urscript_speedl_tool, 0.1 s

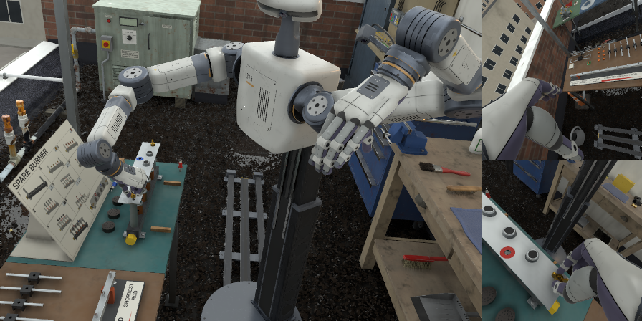R -257 807 1086, -7 98 19, 94 0 34, 3, tips 15 34 124, 16 59 125, 7 45 63, -10 43 55, -22 42 51. L 205 337 612, 0 100 0, 84 0 54, 96, tips 15 12 123, 21 -106 124, 4 -106 125, -13 -107 122, -28 -104 102. Base. Camera 1832, 5 52 86, 99 -10 0

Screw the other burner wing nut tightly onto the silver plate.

speedl(in_tool([-0.006, 0.000, 0.017, 0.00, 0.00, 0.00]), a=5) # right
rq_move(255) # right
set_thumb([0.000, 0.000, 0.000]) # right
set_index([0.000, 0.000, 0.000]) # right
set_middle([0.000, 0.000, 0.000]) # right
set_ring([0.000, 0.000, 0.000]) # right
set_little([0.000, 0.000, 0.000]) # right
speedl(in_tool([0.000, 0.000, 0.000, 0.00, 0.00, 0.00]), a=5) # left
rq_move(0) # left
set_thumb([0.000, 0.000, 0.000]) # left
set_index([0.000, 0.000, 0.000]) # left
set_middle([0.000, 0.000, 0.000]) # left
set_ring([0.000, 0.000, 0.000]) # left
set_little([0.000, 0.000, 0.000]) # left
set_base([0.000, 0.000, 0.00])
